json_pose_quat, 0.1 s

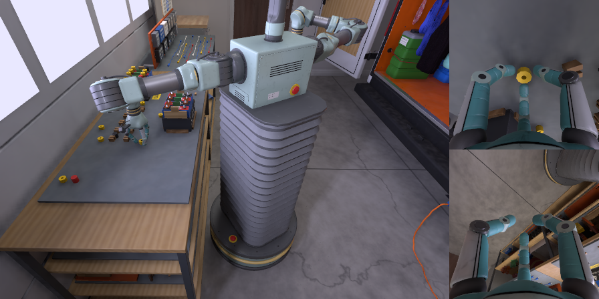R 328 -421 232, 0 0 -100, 33 94 0, 34, tips 0 -25 146, 22 12 147, -22 12 147. L 288 501 33, 0 0 -100, 39 92 0, 36, tips 0 26 147, 22 -13 146, -22 -13 146. Base. Camera -691 615 729, 67 -39 -64, -50 -87 1
{"right": {"position": [0.328, -0.421, 0.232], "rotation": [0.001, -0.167, -0.986, 0.000], "gripper": 0.034, "thumb": [0.000, -0.025, 0.146], "index": [0.022, 0.012, 0.147], "middle": [-0.022, 0.012, 0.147]}, "left": {"position": [0.288, 0.501, 0.033], "rotation": [0.000, 0.199, 0.980, -0.001], "gripper": 0.036, "thumb": [0.000, 0.026, 0.147], "index": [0.022, -0.013, 0.146], "middle": [-0.022, -0.013, 0.146]}, "base": [0.000, 0.000, 0.000]}

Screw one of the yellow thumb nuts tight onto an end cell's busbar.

{"right": {"gripper": 0.035, "index": [0.022, 0.013, 0.147], "middle": [-0.022, 0.013, 0.147]}, "left": {"position": [0.287, 0.501, 0.032], "gripper": 0.031, "thumb": [0.000, 0.021, 0.147], "index": [0.018, -0.011, 0.146], "middle": [-0.018, -0.011, 0.146]}}
